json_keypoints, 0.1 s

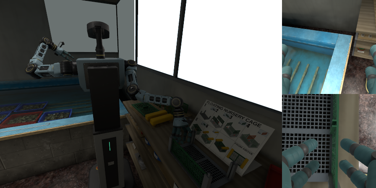R -493 -392 144, -45 0 -89, -8 100 4, 31, tips 18 -24 131, 19 24 131, -19 24 131, -19 -23 131. L 491 276 539, 37 -71 -60, -93 -33 -17, 112, tips 19 66 131, 19 -66 131, -19 -66 131, -19 66 131. Base. Camera -977 45 641, 89 -32 -34, -33 -94 2
{"right": {"points": [-439.0, -392.8, 250.8, -490.9, -418.0, 142.5, -495.2, -366.9, 144.8], "thumb": [18.4, -23.7, 130.8], "index": [18.6, 23.8, 130.8], "middle": [-18.6, 23.5, 131.0], "ring": [-18.6, -23.1, 131.0]}, "left": {"points": [446.5, 361.5, 610.7, 429.6, 254.4, 527.2, 551.7, 298.4, 550.0], "thumb": [18.6, 66.1, 131.0], "index": [18.6, -66.2, 131.0], "middle": [-18.6, -66.2, 131.0], "ring": [-18.6, 66.2, 131.0]}, "base": [0.0, 0.0, 0.000]}

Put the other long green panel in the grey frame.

{"right": {"points": [-412.8, -432.8, 274.9, -463.9, -465.5, 168.1, -469.1, -413.4, 167.5], "thumb": [18.4, -24.0, 130.5], "index": [18.6, 24.0, 131.3], "middle": [-18.6, 24.1, 130.9], "ring": [-18.6, -24.0, 131.0]}, "left": {"points": [446.6, 361.5, 610.8, 429.6, 254.4, 527.3, 551.7, 298.3, 549.9]}}
